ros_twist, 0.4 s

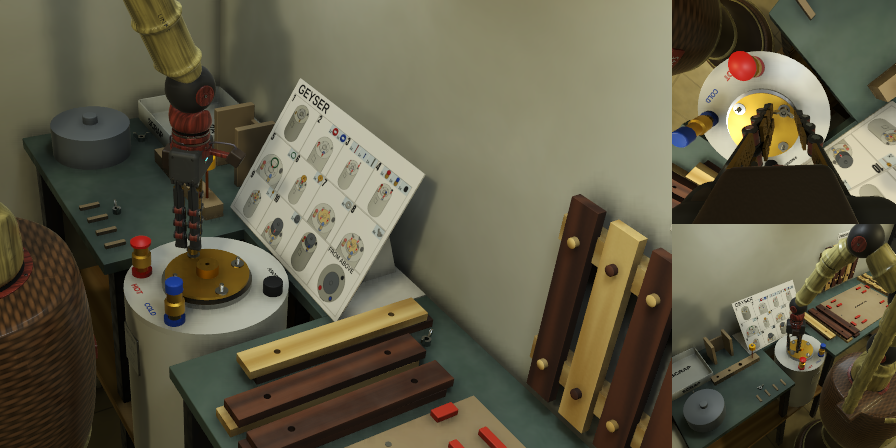R 413 126 91, 0 -1 -100, 59 81 -1, 34. Base. Camera 5 -1181 986, 40 75 -54, 90 -43 7

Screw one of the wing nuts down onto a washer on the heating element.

twist: {linear: {x: 0.000, y: -0.002, z: -0.029}, angular: {x: 0.01, y: 0.01, z: 0.83}}
gripper: {position: 0.018}
cmd_vel: {linear: {x: 0.000, y: 0.000}, angular: {z: 0.000}}
